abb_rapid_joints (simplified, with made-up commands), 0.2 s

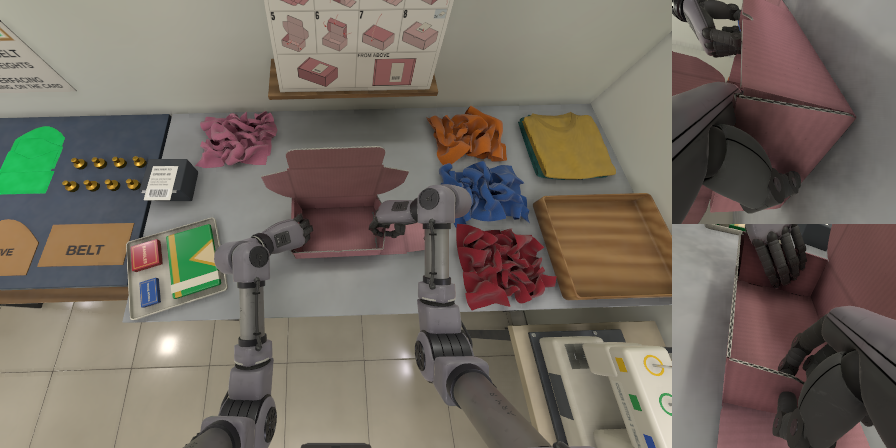R joints 17 -2 94 40 -102 -51, 467 -130 843, -22 13 -97, 38 93 4, 0, tips 13 38 108, 21 49 109, 5 46 61, -12 43 56, -28 39 49. L joints -3 -9 109 32 -70 -98, 483 119 825, 59 -1 -81, -13 99 -11, 15, tips 15 -38 123, 22 -67 124, 5 -69 124, -13 -69 121, -32 -68 109. Torso joints 483. Base. Head 0 69. Camera 217 0 1571, 36 0 -93, 0 -100 0
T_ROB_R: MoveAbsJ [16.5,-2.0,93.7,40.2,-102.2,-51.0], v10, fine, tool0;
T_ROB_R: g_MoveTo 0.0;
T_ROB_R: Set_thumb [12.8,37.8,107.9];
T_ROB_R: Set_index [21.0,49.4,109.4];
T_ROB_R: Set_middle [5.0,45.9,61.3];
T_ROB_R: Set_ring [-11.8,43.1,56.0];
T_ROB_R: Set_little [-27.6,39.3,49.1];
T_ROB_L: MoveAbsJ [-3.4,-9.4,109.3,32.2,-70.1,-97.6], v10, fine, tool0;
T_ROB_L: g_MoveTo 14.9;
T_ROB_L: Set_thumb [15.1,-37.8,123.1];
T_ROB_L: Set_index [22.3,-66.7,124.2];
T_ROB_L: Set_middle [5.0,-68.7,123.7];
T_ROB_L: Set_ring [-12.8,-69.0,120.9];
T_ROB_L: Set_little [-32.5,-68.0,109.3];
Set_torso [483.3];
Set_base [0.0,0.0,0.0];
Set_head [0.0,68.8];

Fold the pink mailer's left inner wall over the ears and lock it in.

T_ROB_R: MoveAbsJ [16.6,-1.9,91.9,40.6,-102.7,-50.7], v40, fine, tool0;
T_ROB_R: Set_thumb [18.5,54.6,98.3];
T_ROB_R: Set_index [20.2,33.7,96.8];
T_ROB_R: Set_middle [5.0,45.4,63.2];
T_ROB_R: Set_ring [-11.7,43.2,56.1];
T_ROB_R: Set_little [-27.3,39.4,51.4];
T_ROB_L: MoveAbsJ [-3.7,-10.1,109.8,31.8,-70.0,-98.2], v20, fine, tool0;
T_ROB_L: g_MoveTo 0.4;
T_ROB_L: Set_thumb [17.1,-50.8,118.1];
T_ROB_L: Set_index [22.3,-62.7,123.2];
T_ROB_L: Set_middle [5.0,-67.1,123.0];
T_ROB_L: Set_ring [-13.0,-68.0,120.5];
T_ROB_L: Set_little [-32.6,-67.6,109.3];
Set_head [-0.1,68.8];
